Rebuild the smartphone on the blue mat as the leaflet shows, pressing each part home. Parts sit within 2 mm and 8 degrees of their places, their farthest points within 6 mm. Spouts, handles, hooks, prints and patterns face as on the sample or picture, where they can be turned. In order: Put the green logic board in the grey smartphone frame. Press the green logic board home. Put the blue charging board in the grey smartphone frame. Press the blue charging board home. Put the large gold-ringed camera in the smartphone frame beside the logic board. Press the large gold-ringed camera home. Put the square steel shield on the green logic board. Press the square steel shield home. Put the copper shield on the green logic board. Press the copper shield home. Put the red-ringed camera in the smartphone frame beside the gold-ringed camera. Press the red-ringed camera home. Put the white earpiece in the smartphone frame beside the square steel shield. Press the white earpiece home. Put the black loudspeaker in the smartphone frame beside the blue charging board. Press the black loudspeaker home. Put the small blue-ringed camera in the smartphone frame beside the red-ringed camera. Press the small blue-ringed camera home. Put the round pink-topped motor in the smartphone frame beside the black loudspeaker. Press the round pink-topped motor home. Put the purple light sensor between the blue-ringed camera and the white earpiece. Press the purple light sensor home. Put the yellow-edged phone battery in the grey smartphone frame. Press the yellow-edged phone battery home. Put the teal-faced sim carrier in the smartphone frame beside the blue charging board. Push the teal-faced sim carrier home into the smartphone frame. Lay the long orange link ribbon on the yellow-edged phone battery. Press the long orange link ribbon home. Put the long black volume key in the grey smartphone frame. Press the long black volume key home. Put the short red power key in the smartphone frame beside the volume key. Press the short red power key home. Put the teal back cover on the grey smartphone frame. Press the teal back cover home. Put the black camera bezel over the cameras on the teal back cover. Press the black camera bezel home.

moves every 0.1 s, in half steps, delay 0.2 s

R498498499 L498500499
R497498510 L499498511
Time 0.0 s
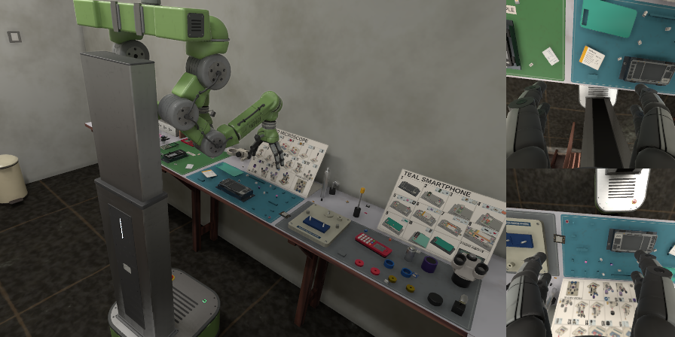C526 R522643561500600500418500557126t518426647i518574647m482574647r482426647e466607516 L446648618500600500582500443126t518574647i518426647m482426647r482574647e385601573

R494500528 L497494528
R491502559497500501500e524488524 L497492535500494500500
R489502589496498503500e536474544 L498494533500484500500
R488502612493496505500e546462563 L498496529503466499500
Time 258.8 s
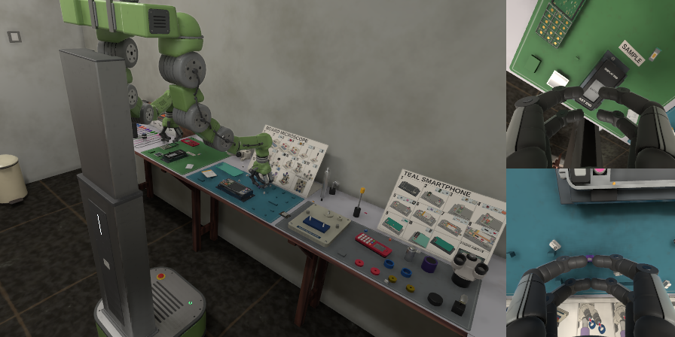C526 R523699603507600507423501564005t518489630i518510631m482506630r482494630e471613542 L392677678500600500600500494018t519517631i518483631m482483631r482517631e376613603

Rt500505497i500491495m500495497r500505497
Rt500506497m500494497r500506497
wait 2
R499496497t500505497m500495497r500505497
R499492497i500492496m500496498r500504498
R496484498
R491476500i500493496
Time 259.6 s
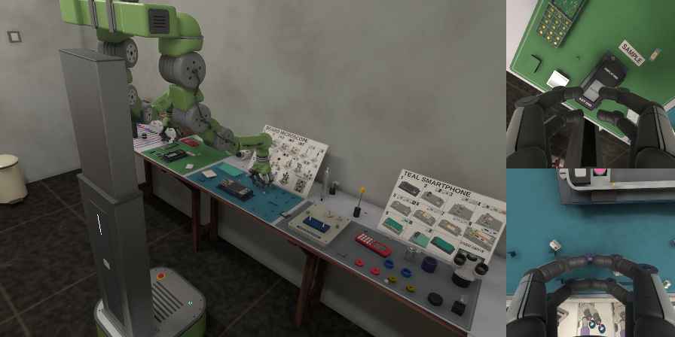C526 R523699602507600507423501564005t518489631i518510631m482506629r482494629e471613542 L392677678500600500600500494018t519517631i518483631m482483631r482517631e376613603

R481470501t500504497m500497498
R468468501r500503498
R439466504
R412468508500498500500
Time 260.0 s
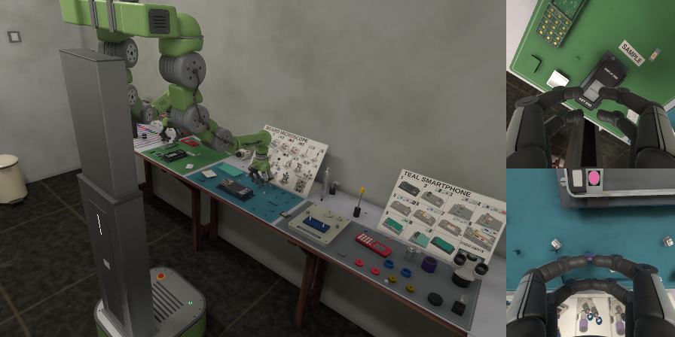C526 R522695603507600507423501564005t518489631i518510631m482506629r482494629e469613540 L392677678500600500600500494018t519517631i518483631m482483631r482517631e376613603

R389474509
R378482508t500504498
R384492509499498502500
R401502507
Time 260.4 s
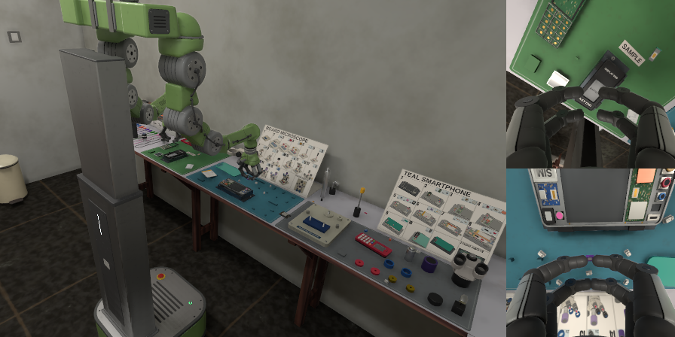C526 R505688604507599507423501564005t518489631i518510631m482506629r482494629e460616535 L392677678500600500600500494018t519517631i518483631m482483631r482517631e376613603

R429512505
R456522502
R479520500
R494514499
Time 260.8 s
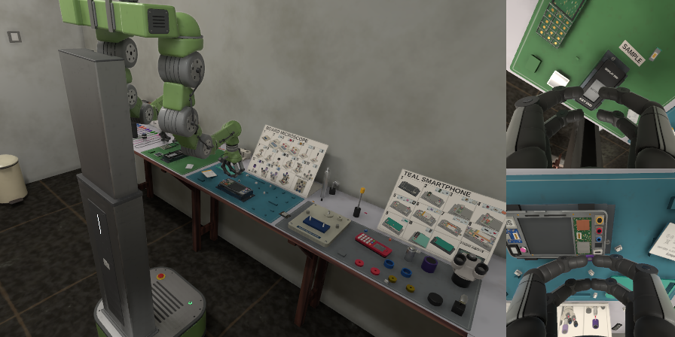C526 R485688606507600507422501563005t518489631i518510631m482506629r482494629e452618530 L392677678500600500600500494018t519517631i518483631m482483631r482517631e376613603

R499508497
R501504498
R499502497
hold
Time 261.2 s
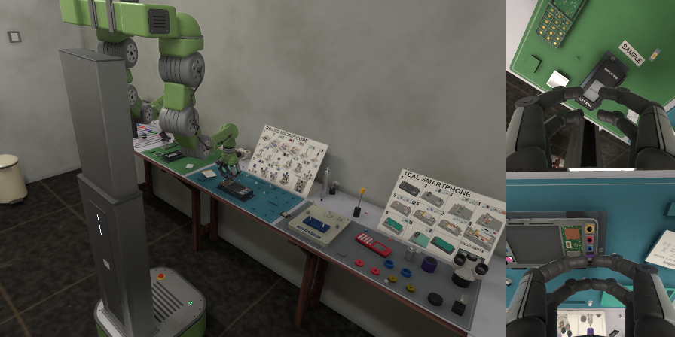C526 R482692606507600507422501563005t518489631i518510631m482506629r482494629e452618530 L392677678500600500600500494018t519517631i518483631m482483631r482517631e376613603

hold
R501500498
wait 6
R499502497
R499504497501502498500
R499504497
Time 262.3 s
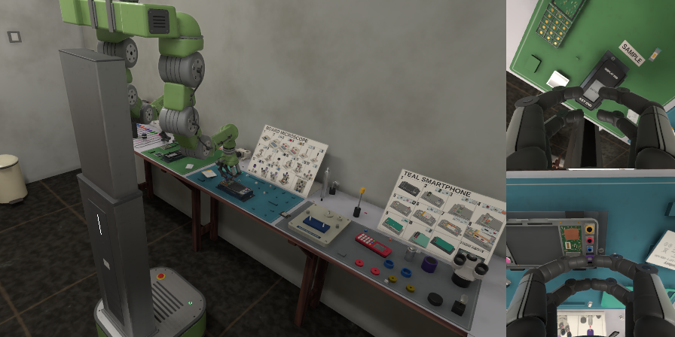C526 R482692606506600507422501563005t518489631i518510631m482506629r482494629e452618530 L392677678500600500600500494018t519517631i518483631m482483631r482517631e376613603

R499504497
R501504498
hold
hold
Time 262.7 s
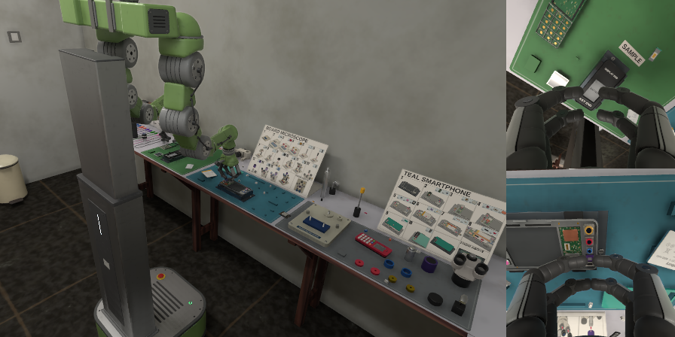C526 R482693606507599507423501564005t518489631i518510631m482506629r482494629e452619530 L392677678500600500600500494018t519517631i518483631m482483631r482517631e376613603

R498500495
R500500496
hold
hold
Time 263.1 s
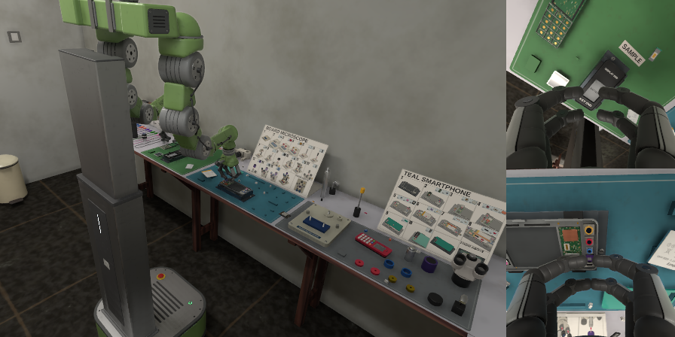C526 R482694606507599507423501564005t518489631i518510631m482506629r482494629e452619530 L392677678500600500600500494018t519517631i518483631m482483631r482517631e376613603

hold
Rt500502498i500497498m500498499r500502499
R499502497t500499500i500499500m500499500r500501500
Ri500501500m500501500r500499500
R499500497t500498500i500502500m500502500r500498500
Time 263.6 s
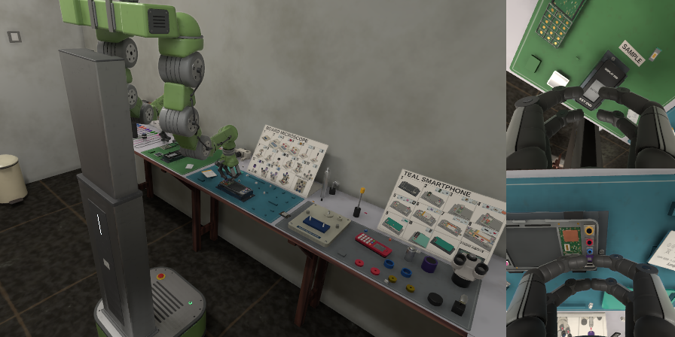C526 R482694606507599507423501564005t518489631i518510631m482506629r482494629e452619530 L392677678500600500600500494018t519517631i518483631m482483631r482517631e376613603

R501496498t500497500i500503500m500503499r500497499
Rt500496501i500504501m500503500r500497500
R501496498t500497500m500505500r500495500
Rt500499500m500504501
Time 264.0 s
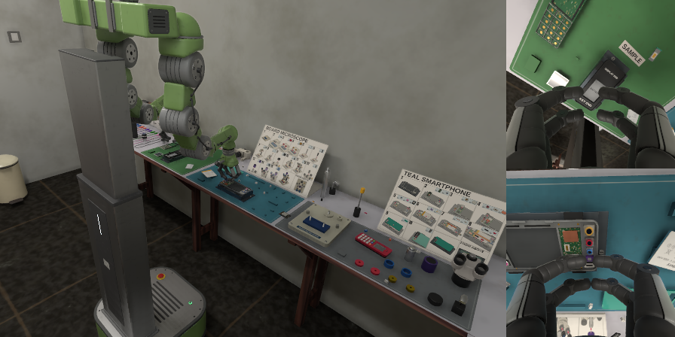C526 R482694606507600507423501564008t518487631i518511630m482508629r482492629e452619530 L392677678500600500600500494018t519517631i518483631m482483631r482517631e376613603

Ri500501500m500504501r500496501
Rt500501500
R501498498499500502500t500505500i500497500m500498501r500502501
R502498496494500506500t500507500i500495500m500496501r500504501
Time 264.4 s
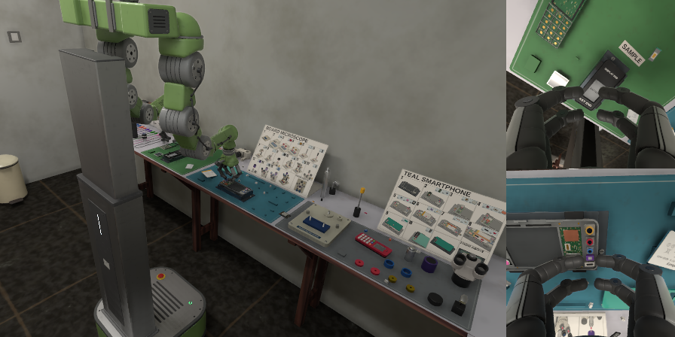C526 R482693606507599507423501564013t518485631i518514631m482513630r482487630e452619530 L392677678500600500600500494018t519517631i518483631m482483631r482517631e376613603

R504498497490502510500m500495500r500505500
R503500499491502509500t500505500i500495500m500495500r500505500
R501502498t500504500i500495500m500495500r500505500
R499504497t500504500i500495500m500495500r500505500
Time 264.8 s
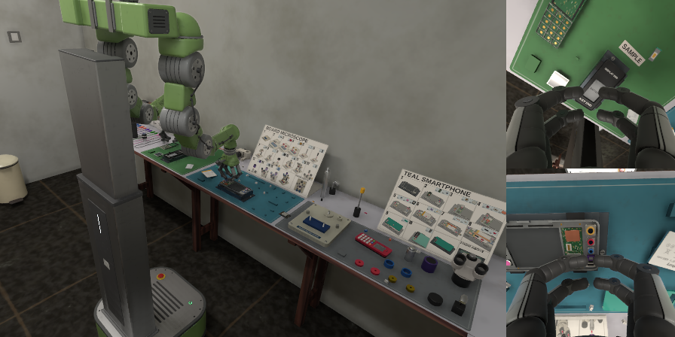C526 R483693606504600503423500564004t518491631i518510631m482510631r482490631e453618532 L392677678500600500600500494018t519517631i518483631m482483631r482517631e376613603

R500506496t500501499i500497499m500497499r500503499
R498516495t500504497i500493496m500493496r500507496
R498524495t500507495i500488493m500488493r500512493
R499524493t500508496i500487493m500487492r500513492
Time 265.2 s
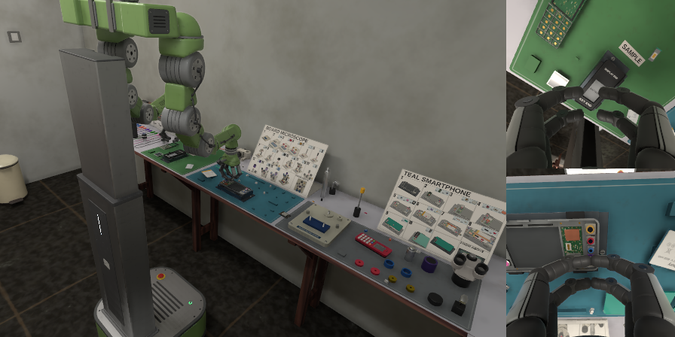C526 R483694606502600501423500564000t518494631i518507631m482507631r482493631e454617534 L392677678500600500600500494018t519517631i518483631m482483631r482517631e376613603

Rt500508497
hold
hold
R497490494t500507497i500489495m500488492r500512492
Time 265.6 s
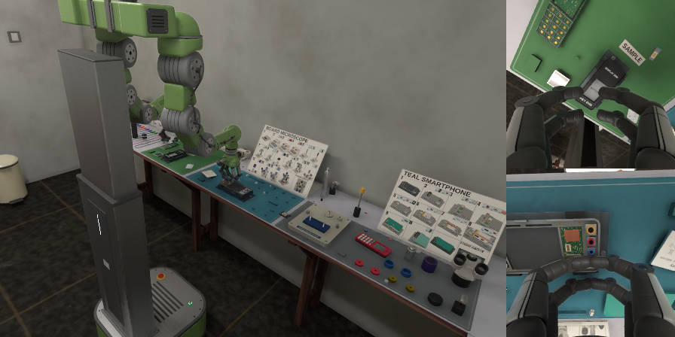C526 R483695606501600502423500564000t518495628i518505628m482506631r482494631e454617535 L392676678500600500600500494018t519517631i518483631m482483631r482517631e376613603

R490462497500498500500t500499501i500498500m500497497r500503497
R473450517501484498500t500483504i500515504m500515502r500485502
R455460530501464498500t500476505i500528505m500527504r500473504
R445478536500444500500t500475504i500528504m500528504r500472504
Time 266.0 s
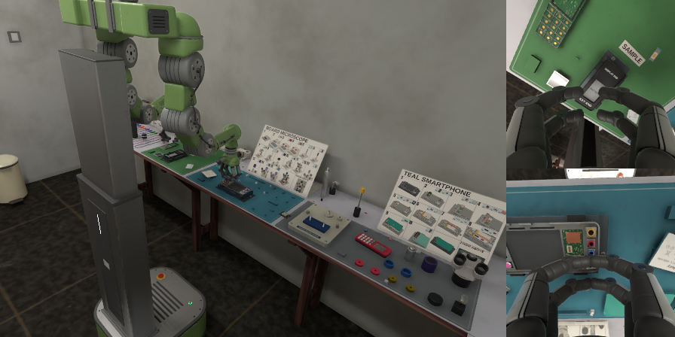C526 R482692606501600501423500564000t518494630i518505629m482506631r482494630e454617534 L392677679500600500600500494018t519517631i518483631m482483631r482517631e376613603

R446488537499428502500t500484502i500519503e495480531
R449496536499420502500r500491501
R450502535499418502500
R451506533499420502500i500501500
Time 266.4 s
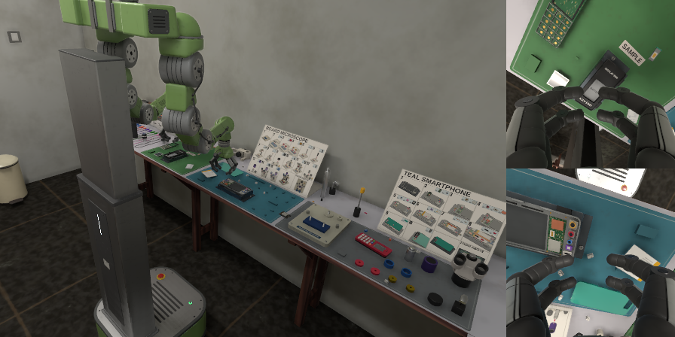C526 R472687613501600501405501533048t518468634i518532634m482532634r482468634e452615538 L392676678500600500600500494018t519517631i518483631m482483631r482517631e376613603

R451508533500422500500
R454508532500430500500
R455510530500442500500
R462516525502462501500
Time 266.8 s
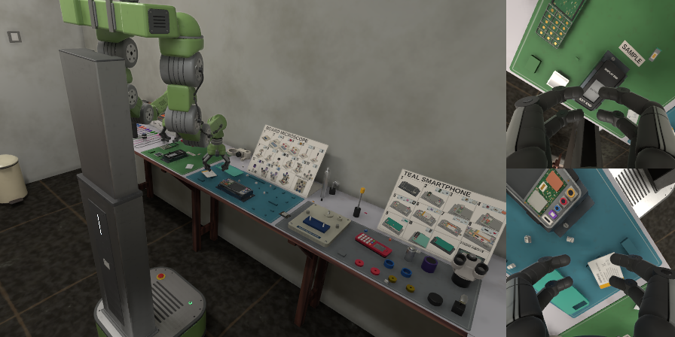C526 R462688620500600500403500476053t518465635i518535635m482535634r482465635e450612545 L392677678500600500600500494018t519517631i518483631m482483631r482517631e376613603

R470520518502480501500
R484518509500492500500
R495512502
R501508498502500501500
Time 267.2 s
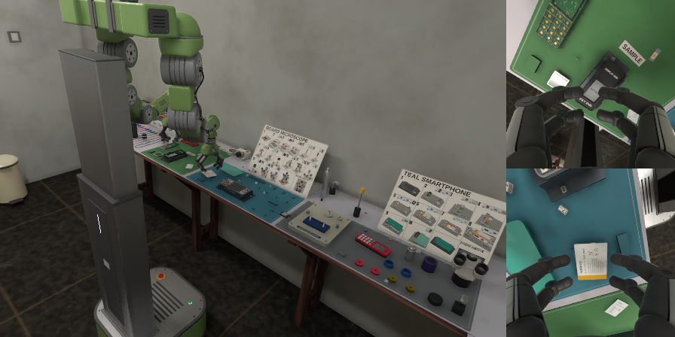C526 R454691626500600500414500448053t518465635i518535635m482535634r482465635e448610551 L392677678500600500600500494018t519517631i518483631m482483631r482517631e376613603

hold
R499500497
R499500497
hold
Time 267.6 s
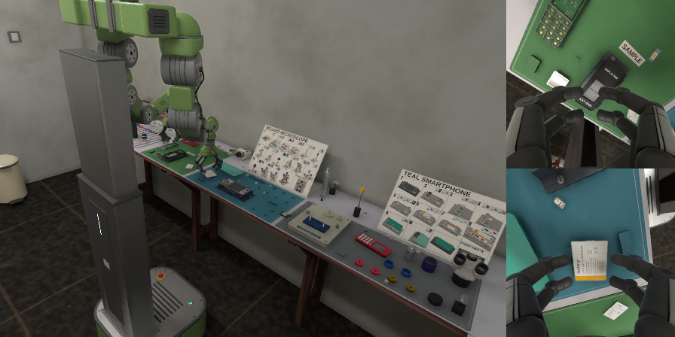C526 R453693627500600500415500447053t518465635i518535635m482535634r482465635e447610552 L392677678500600500600500494018t519517631i518483631m482483631r482517631e376613603

hold
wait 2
R502498496
hold
R502498496
